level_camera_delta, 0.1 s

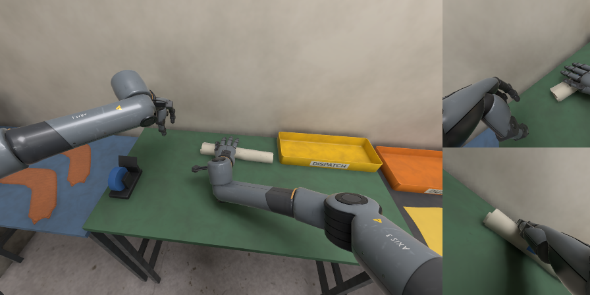R 14 621 547, 7 94 34, 19 -34 92, 27, tips 54 104 74, 33 142 97, 6 153 101, -22 144 97. L -190 427 544, 1 100 1, -12 1 -99, 32, tips 17 -13 124, 27 -80 125, 6 -44 75, -13 -40 66. Base. Camera 607, 0 70 71, 100 0 0

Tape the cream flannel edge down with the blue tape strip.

R506505518499500499500t499500500i500500500m500499501r500500500 L500501501500500500501t500500500i500500500m500500500r500500500 B500500500
